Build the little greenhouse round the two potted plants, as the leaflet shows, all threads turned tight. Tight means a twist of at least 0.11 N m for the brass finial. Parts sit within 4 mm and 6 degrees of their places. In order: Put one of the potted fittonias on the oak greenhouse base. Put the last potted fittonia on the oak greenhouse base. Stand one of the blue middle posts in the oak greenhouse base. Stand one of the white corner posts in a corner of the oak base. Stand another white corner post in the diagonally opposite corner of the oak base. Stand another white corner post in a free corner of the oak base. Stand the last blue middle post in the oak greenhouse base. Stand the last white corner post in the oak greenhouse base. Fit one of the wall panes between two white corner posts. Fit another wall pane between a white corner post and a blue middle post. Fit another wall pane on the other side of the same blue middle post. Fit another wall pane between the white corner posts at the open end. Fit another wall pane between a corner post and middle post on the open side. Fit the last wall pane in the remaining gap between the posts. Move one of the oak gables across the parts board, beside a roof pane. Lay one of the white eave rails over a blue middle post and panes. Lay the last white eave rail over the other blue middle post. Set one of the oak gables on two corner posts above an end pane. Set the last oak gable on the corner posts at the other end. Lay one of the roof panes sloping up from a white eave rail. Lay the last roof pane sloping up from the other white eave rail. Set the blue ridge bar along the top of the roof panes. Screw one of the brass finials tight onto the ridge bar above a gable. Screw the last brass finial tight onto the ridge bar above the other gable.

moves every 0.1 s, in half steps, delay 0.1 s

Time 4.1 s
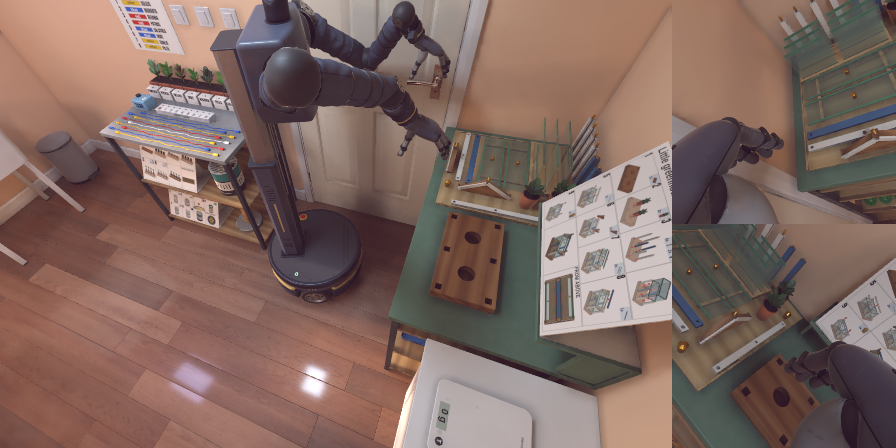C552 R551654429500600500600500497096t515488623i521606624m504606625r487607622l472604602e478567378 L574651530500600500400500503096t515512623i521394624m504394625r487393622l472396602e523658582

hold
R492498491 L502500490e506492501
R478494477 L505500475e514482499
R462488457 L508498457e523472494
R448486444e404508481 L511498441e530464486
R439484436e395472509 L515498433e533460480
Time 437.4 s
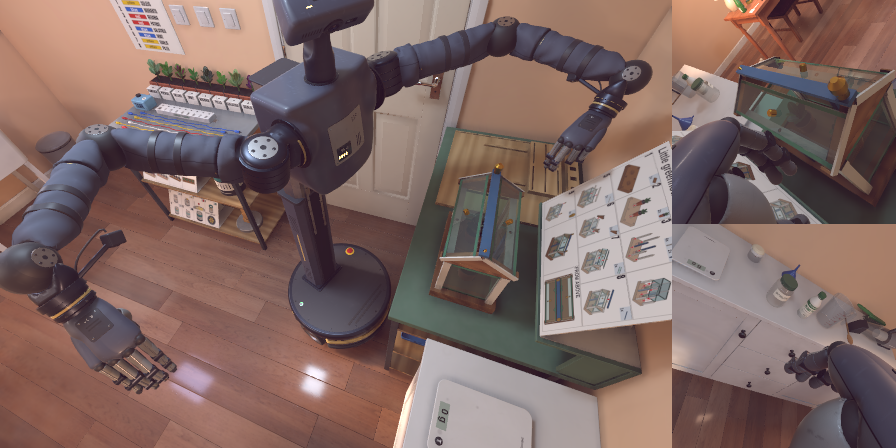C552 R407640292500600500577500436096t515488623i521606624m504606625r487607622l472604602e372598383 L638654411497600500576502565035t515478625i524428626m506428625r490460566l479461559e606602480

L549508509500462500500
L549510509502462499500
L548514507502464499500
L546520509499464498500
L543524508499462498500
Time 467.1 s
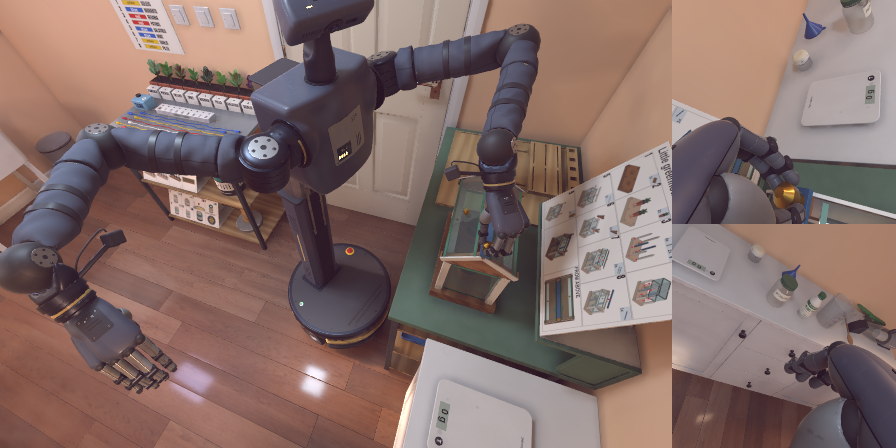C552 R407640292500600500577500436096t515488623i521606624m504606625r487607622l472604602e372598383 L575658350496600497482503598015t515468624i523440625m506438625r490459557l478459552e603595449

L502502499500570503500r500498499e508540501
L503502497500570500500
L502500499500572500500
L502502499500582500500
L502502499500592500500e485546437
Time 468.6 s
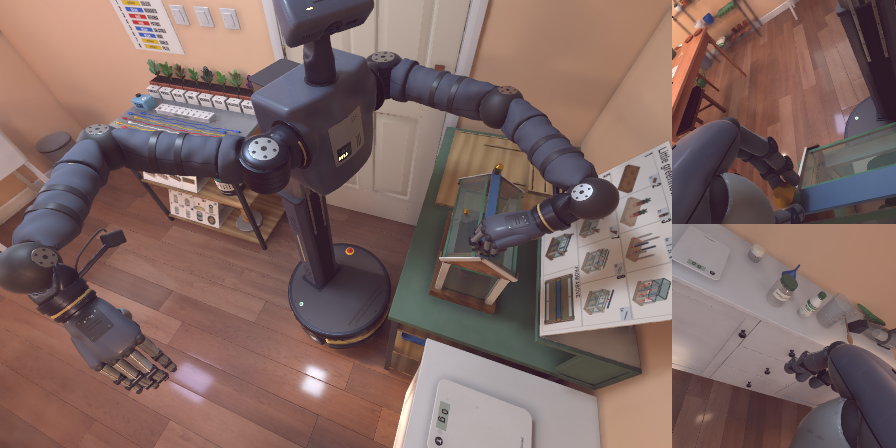C552 R407640292500600500577500436096t515488623i521606624m504606625r487607622l472604602e372598383 L576658350498600506599503489015t514468624i523440625m506437625r490457556l478458551e590614417

Lm500508497
hold
hold
Lt499494498i500501499m500504498
Lt500499500i500500499m500501500
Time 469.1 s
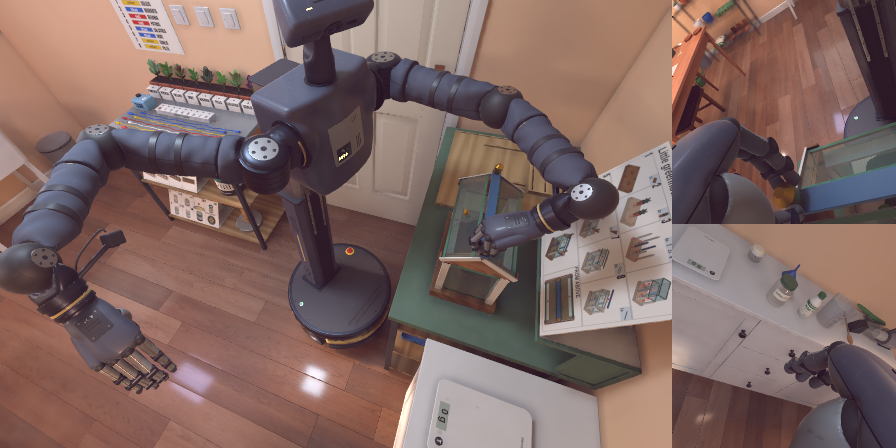C552 R406640292500600500577500436096t515488623i521606624m504606625r487607622l472604602e372598383 L576658350498600506599502489016t514469624i523440625m507437626r490457556l478458551e590614417

Lt500501500i500498500m500498500
Lt500502500i500497501m500497500
Lt500503500i500496501m500496500
Lt500506500i500492500m500494500r500501502l500501501
Lr500502504l501502503
Lt501503500l501502506
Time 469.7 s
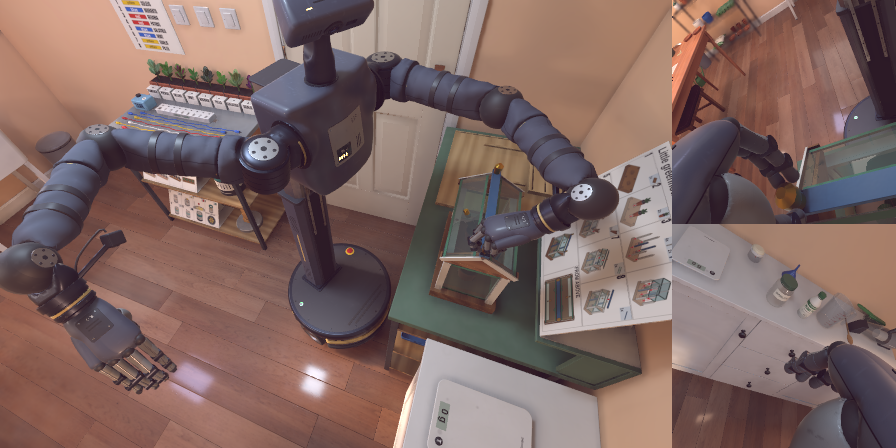C552 R407640292500600500577500436096t515488623i521606624m504606625r487607622l472604602e372598383 L576658350498600506599502489025t514473624i524435625m507432626r490457556l478458551e590614417

Lt501501500r500501506l501502504
Ll500500502
L501500502500480500500r500501504l500500502
L501500502500440500500r500500502l500500502e544500562
L503500503500408500500r500500502l501501502
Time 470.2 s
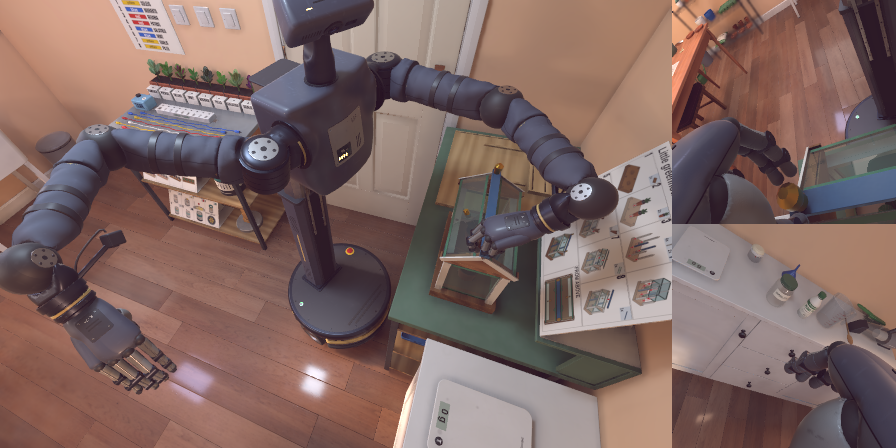C552 R406640292500600500577500436096t515488623i521606624m504606625r487607622l472604602e372598383 L576658349498600506600502494032t515476624i524430625m507429626r490460563l478461556e591614418

L501500504498396501500r500500502l500500502e558492611
L500500503497394500500
L498498501497396500500l500500501
L497498500498404501500e517440571
L497498500498418501500
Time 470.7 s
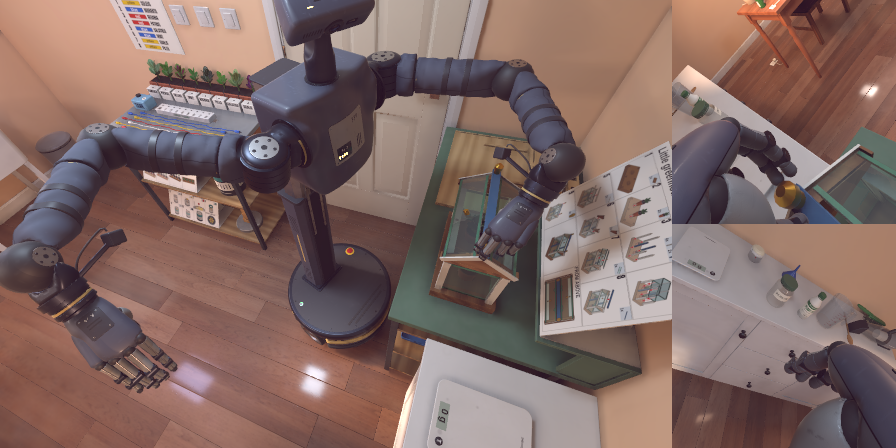C552 R407640292500600500577500436096t515488623i521606624m504606625r487607622l472604602e372598383 L576659350495600503572501569032t515477624i524430625m507429626r490460566l478461559e604611443

L498498501497428500500
L498500501497432500500
L500498500498432501500e480426498
L498500501500434500500e483450488
L497500500500432500500e489480483
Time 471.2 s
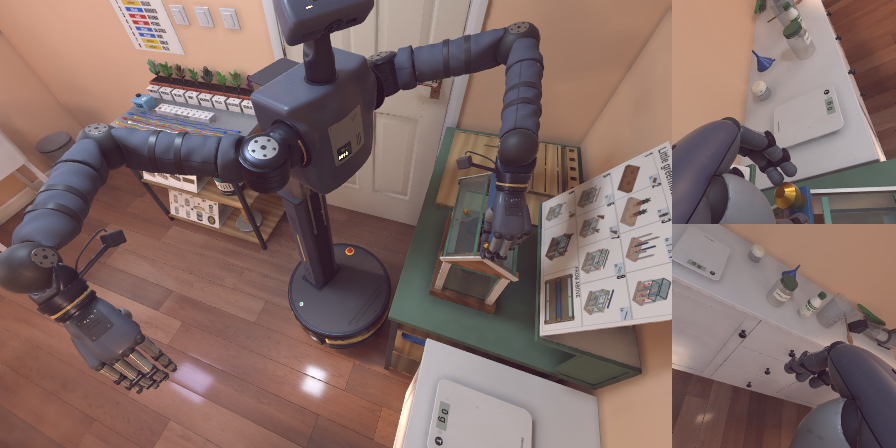C552 R407640292500600500577500436096t515488623i521606624m504606625r487607622l472604602e372598383 L576658350495600498503503600032t515477624i524430625m507429626r490460566l478461560e602592449

L499500498500426500500
L500498497499420498500
L502498499499410498500
L500500497500402500500e461482421
L500500497500396500500
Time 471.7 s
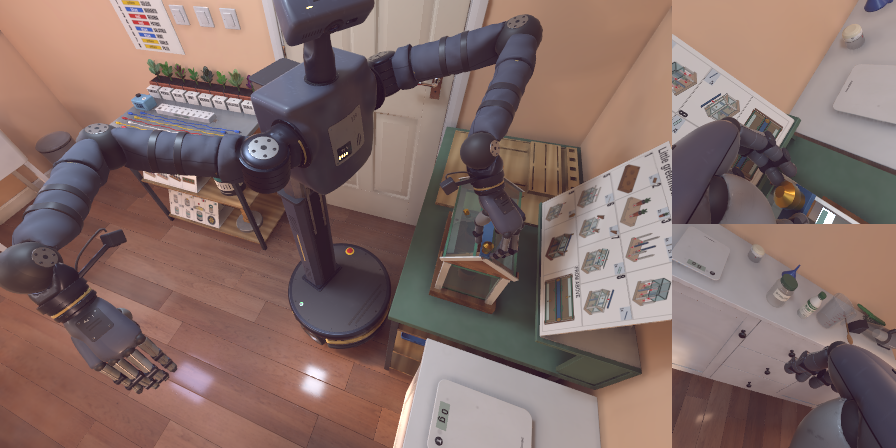C552 R407640292500600500577500436096t515488623i521606624m504606625r487607622l472604602e372598383 L575658350498600494437503578032t515477624i524430625m507429626r490460566l478461560e598587440

L499500498500394500500e445492408
L497500500500394500500
L500500500502394499500
L498500501502394499500t500492500i500507500m500509500
L497500500501394502500t500498500i500500501m500502499e466570434
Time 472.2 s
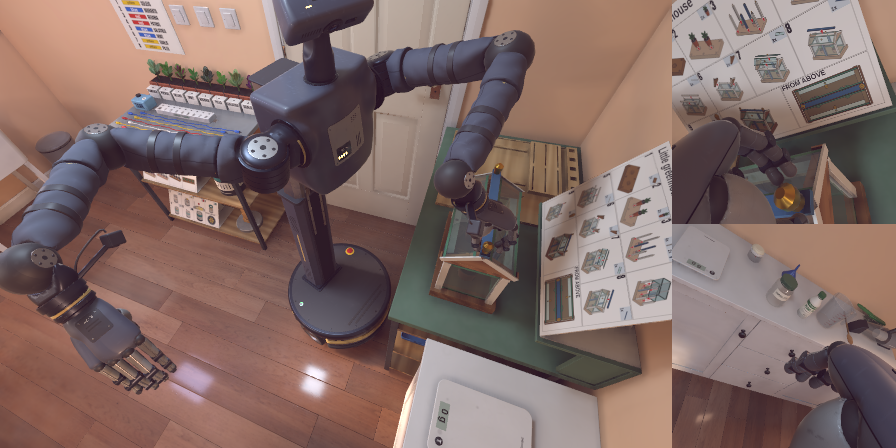C552 R406640292500600500577500436096t515488623i521606624m504606625r487607622l472604602e372598383 L576658349504600493400503492032t515477624i524430625m507429626r490460566l478461560e584587418

L497502500501418502500t501493499i500503500m500504499r500500499l500499499e483582452
L500504503501460502500t500496500i500505500m500501500r499500500l501500500
Lt500497500m499500500r499500500
L498502504501498502500t500498501i500505500m500499500r500500501
L498502501501522502500t500501500i500501500m500501500
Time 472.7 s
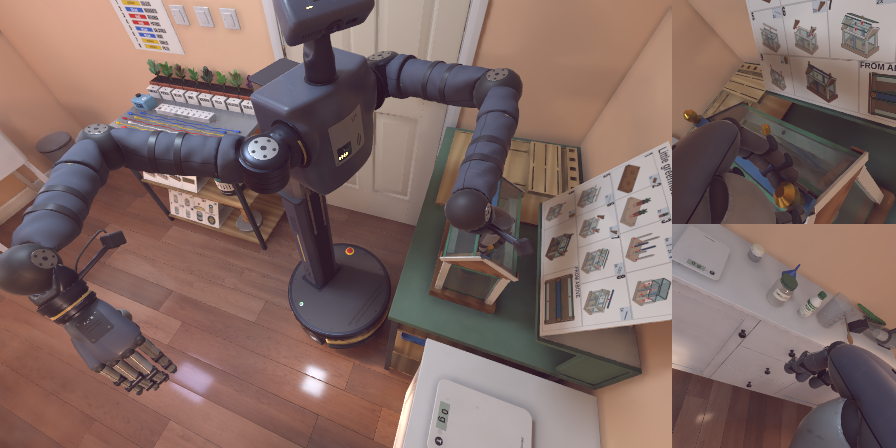C552 R407640292500600500577500436096t515488623i521606624m504606625r487607622l472604602e372598383 L576658349507600497420503440020t515469624i524436626m507434625r490460566l479461559e580599409

L499502498500564500500t500495498i499503499m500504499r500500499l500500499e522464533
L501500502500594500500t500493498m500505499r500500497l500500497e533448553
L501500504500604500500i499504499l501500497
L501498504501606502500t500492498m500505499r500500497
L503498503501604502500t500491497i500504498m500505498r500500497l501499497
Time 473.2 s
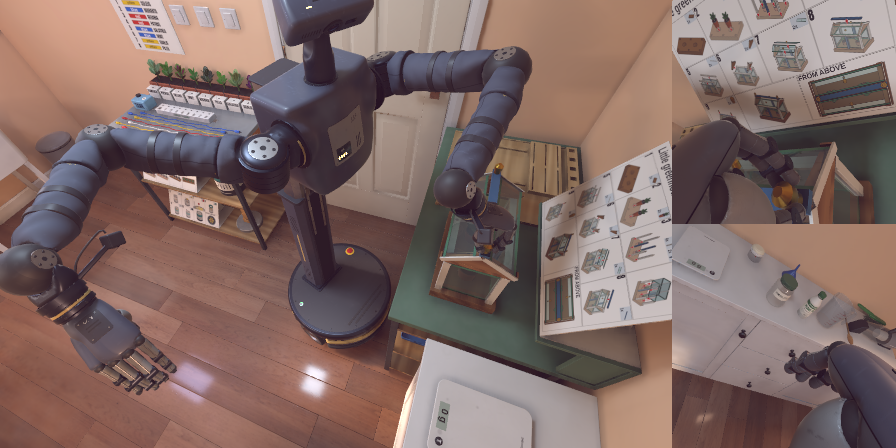C552 R406640292500600500577500436096t515488623i521606624m504606625r487607622l472604602e372598383 L575659349504600494400503495016t516468624i523439625m506435625r490460564l479461557e587592418

L501500502500604500500t500489496i500505498m500506497
L500500500500604500500t500488496m500507497r500500497e550512591
L501498502498602501500t500486495i499505498r500500497l500500498
L503498500500596503500t500486496l500500498
L503498500500590503500i499506499m499508498r500499497l500500498e524518561
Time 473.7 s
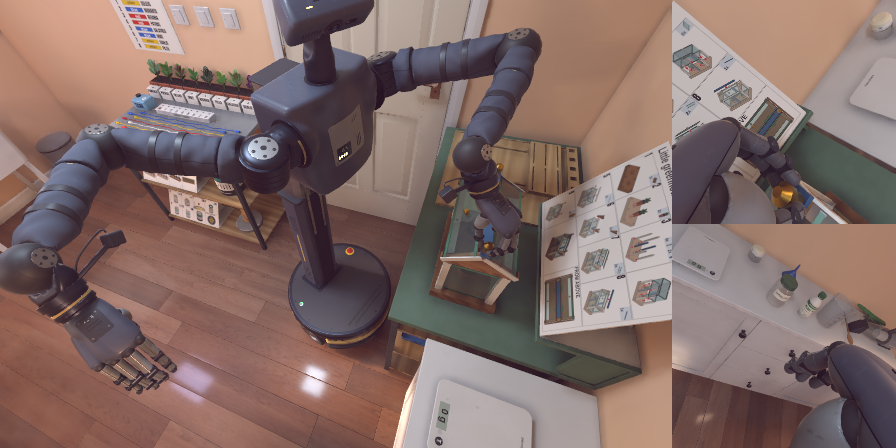C552 R406640292500600500577500436096t515488623i521606624m504606625r487607622l472604602e372598383 L575659350498600495439503579014t516467623i524440624m507436625r490460560l479460554e600594441

L504498499498580501500l500499498
L503498497498572501500
L503500497498570501500
L503500497500570503500i499505498m500507497r500499499l500499499e507536499
L504500499501570502500
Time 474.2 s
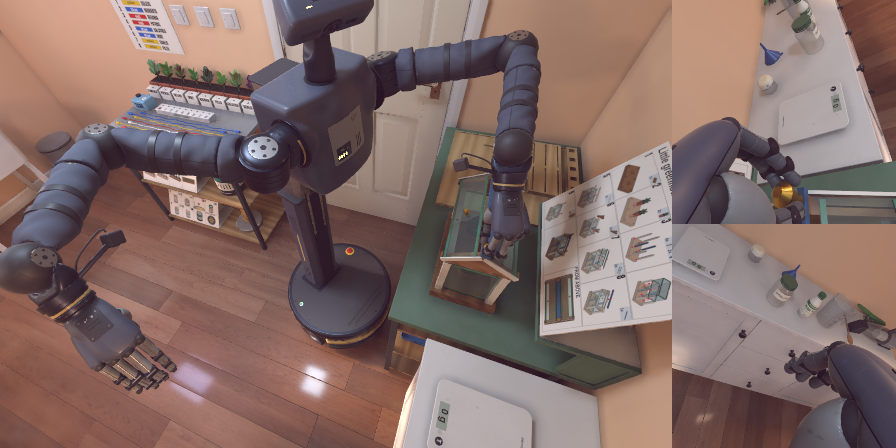C552 R406640292500600500577500436096t515488623i521606624m504606625r487607622l472604602e372598383 L575659350495600498509503600014t516467624i524441625m506436625r490459557l478459551e605600450

L502500499500574500500
L500500497500582500500r499498499
L499500498500592500500e482542432
L499500498501600502500
L499500498501604502500
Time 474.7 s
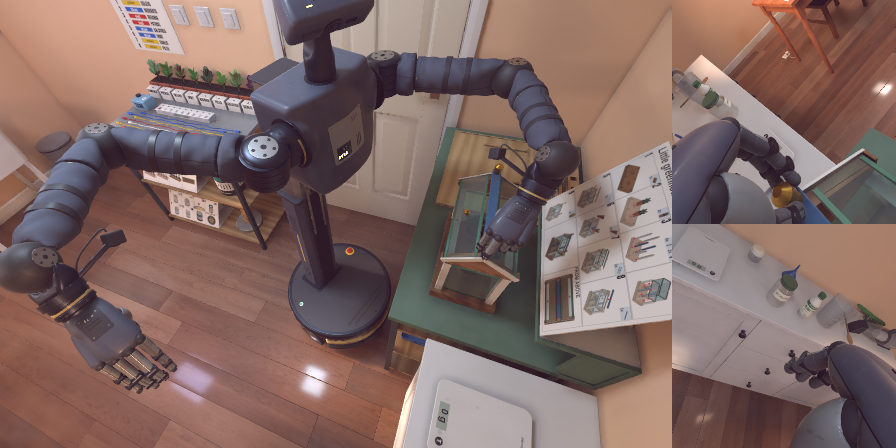C552 R407640292500600500577500436096t515488623i521606624m504606625r487607622l472604602e372598383 L576659350495600502573502568014t516467624i524440625m506436625r490457556l478458550e603612441

Re500502500 L499500498502606499500e444504391
L499498498502600499500
L499498498502562499500
L497498500502524499500
hold
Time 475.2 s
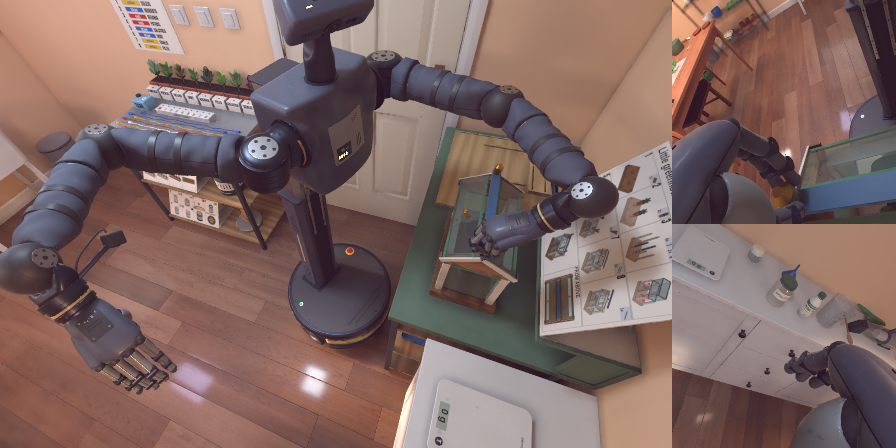C552 R406640292500600500577500436096t515488623i521606624m504606625r487607622l472604602e372598383 L576659349497600505600503491014t516467624i524440625m506436625r490457556l478458550e591615418

Lt498486495m500508497
hold
hold
hold
hold
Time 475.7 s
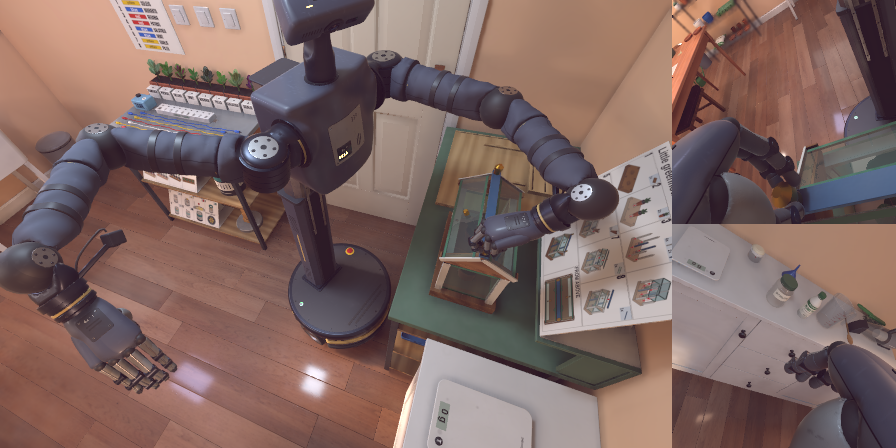C552 R407640292500600500577500436096t515488623i521606624m504606625r487607622l472604602e372598383 L576659350498600506599502489014t515467624i524441625m506436625r490457556l478458550e590615417

hold
Lt500493498i499502499m500504498
Lt501500500i500499500m500501500
Lt500502500i500498500m500499500
Lt500503500i500497500m500497500
Lt499503500i500496500m500496500
Lt499506500i500493500m500494500r500501502l500501501
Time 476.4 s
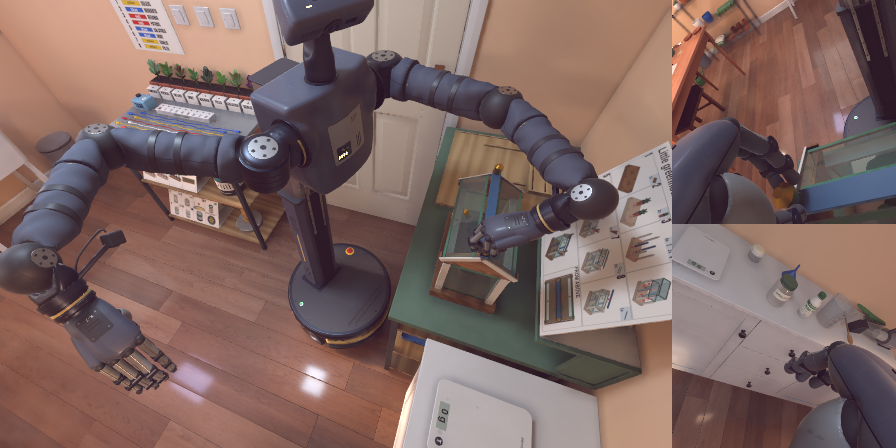C552 R406640292500600500577500436096t515488623i521606624m504606625r487607622l472604602e372598383 L576658350498600506599502489019t516470624i524438625m506434625r490457556l478458550e590614417

Lt499507500i500493500m500497500r501503503l501502505
Lt500505500r500501505l500501504
Lt500502500r500501503l501502504
Lr500499505l500501504
L501500502500476500500r500501505l501501504
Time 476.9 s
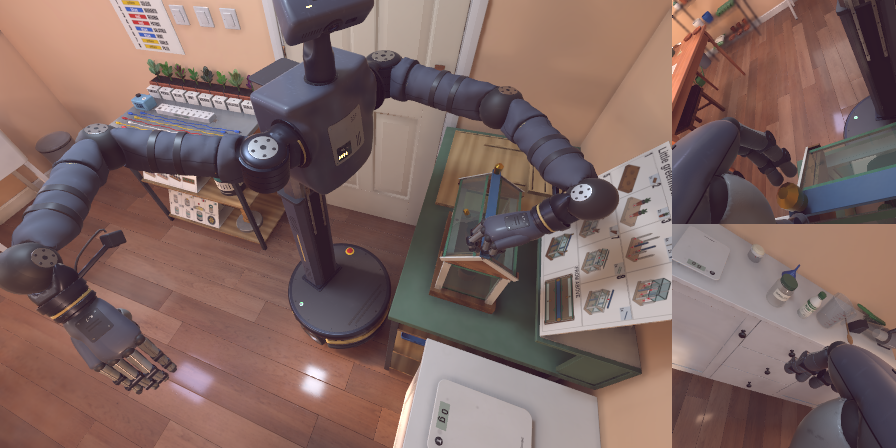C552 R406640292500600500577500436096t515488623i521606624m504606625r487607622l472604602e372598383 L576658350498600506599502489032t515477624i524430625m506430625r490459560l478460555e590614417

L501500502500434500500r500501505l500499503e546498565
L503500503500406500500l501500502
L502498506497396500500
L500498503497396500500e544480601
L498498501497396500500
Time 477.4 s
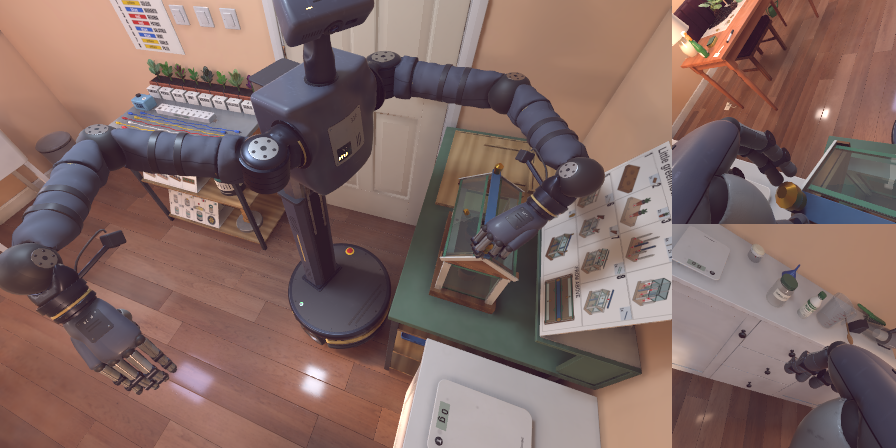C552 R407640292500600500577500436096t515488623i521606624m504606625r487607622l472604602e372598383 L576659350496600505588501547032t515477624i524430625m506430625r490460566l479461559e600614434

L496498498498404501500e516438570
L497498500497416503500
L498498501497426500500
L498498501497430500500
L500498500498432501500
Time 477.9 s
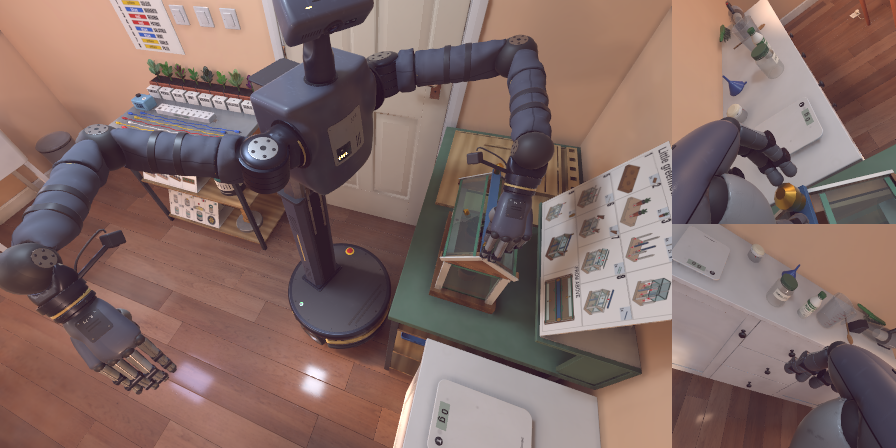C552 R406640292500600500577500436096t515488623i521606624m504606625r487607622l472604602e372598383 L576659350494600500531502595032t515477624i524430625m506430625r490460566l479461560e604599449

L498500501500434500500e485460489
L497500500500432500500
L499500498500424500500
L500498497499418498500
L500498497499410498500
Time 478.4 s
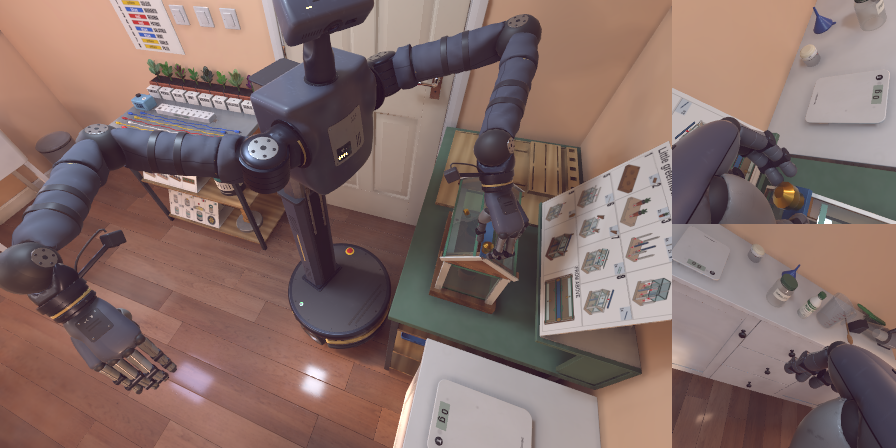C552 R407640292500600500577500436096t515488623i521606624m504606625r487607622l472604602e372598383 L575659350496600496462502592032t515477624i524430625m506430625r490460566l479461560e600589446

L499498498500400500500
L499500498500396500500e452488410
L499502498500394500500
L499500498502394499500e443506412
L497500500502394499500t500499500m500502500
